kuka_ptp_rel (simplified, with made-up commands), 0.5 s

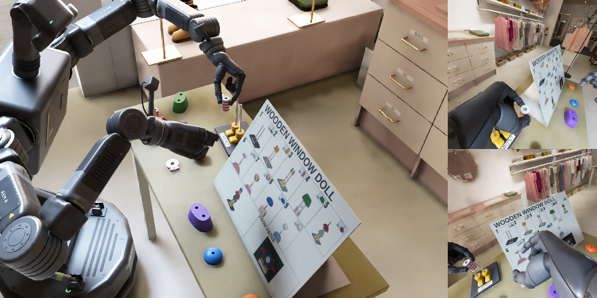R joints 115 59 -75 122 -116 62 -70, 571 -130 239, 29 71 -65, 93 -37 0, 24, tips 15 20 124, 15 74 125, 6 43 74, -10 40 66, -21 39 60. L joints 127 44 -101 93 112 -38 48, 619 57 203, -14 -67 -73, -98 21 0, 7, tips 15 -31 125, 15 -61 125, 7 -45 63, -10 -42 57, -22 -41 52. Torso joints 108. Base. Camera 647 -947 982, -2 72 -70, 100 4 1

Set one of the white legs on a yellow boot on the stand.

R: PTP_REL {A1 -0.05, A2 0.01, A3 -0.03, A4 0.04, A5 -0.06, A6 -0.02, A7 0.04}
R: GRIP(24.5)
L: PTP_REL {A1 -2.63, A2 0.34, A3 1.56, A4 -7.51, A5 2.57, A6 -2.09, A7 -5.88}
L: GRIP(0.0)
